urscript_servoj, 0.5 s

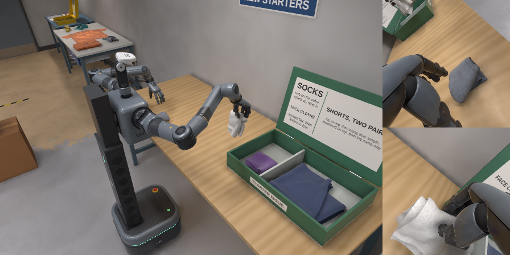R joints 30 95 -11 111 89 -75 27, 553 -397 265, -7 1 -100, 100 4 -7, 6, tips 19 41 121, 25 64 125, 6 64 125, -14 58 121. L joints 116 134 -118 137 127 -69 -63, 346 328 129, 0 0 -100, -20 98 0, 96, tips 17 13 122, 29 -105 124, 6 -107 125, -18 -107 121. Torso joints 571. Base. Camera -310 -1376 1076, 40 72 -56, 85 -52 -6
servoj([0.5235, 1.6647, -0.1850, 1.9369, 1.5512, -1.3037, 0.4784]) # right
rq_move(238) # right
set_thumb([0.019, 0.041, 0.121]) # right
set_index([0.025, 0.064, 0.125]) # right
set_middle([0.006, 0.064, 0.125]) # right
set_ring([-0.014, 0.058, 0.121]) # right
servoj([2.0171, 2.3458, -2.0665, 2.3898, 2.2128, -1.1986, -1.1008]) # left
rq_move(0) # left
set_thumb([0.017, 0.013, 0.122]) # left
set_index([0.029, -0.105, 0.124]) # left
set_middle([0.006, -0.107, 0.125]) # left
set_ring([-0.018, -0.107, 0.121]) # left
set_torso([0.571])
set_base([0.000, 0.000, 0.0000])

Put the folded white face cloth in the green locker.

servoj([0.4192, 1.6995, -0.1212, 1.7690, 1.6238, -1.2634, 0.2857]) # right
rq_move(255) # right
set_thumb([0.022, 0.071, 0.104]) # right
set_index([0.023, 0.040, 0.115]) # right
set_middle([0.006, 0.050, 0.119]) # right
set_ring([-0.014, 0.057, 0.121]) # right
set_index([0.029, -0.106, 0.124]) # left
set_base([0.000, 0.000, -0.0003])
